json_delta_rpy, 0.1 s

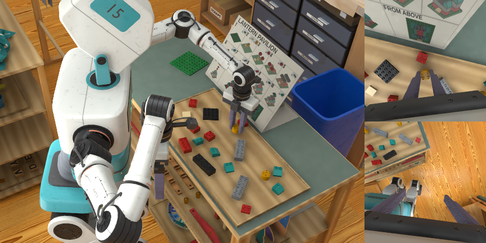R 240 -260 1063, 0 0 -100, 0 -100 0, 128. L 535 201 786, 0 0 -100, 78 -62 0, 30. Base. Camera 251 -1136 2146, 4 71 -70, 100 -2 3

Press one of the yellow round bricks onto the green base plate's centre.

{"left": {"position": {"x": -4.1, "y": 9.5, "z": 12.2}, "grip": 0.00}}
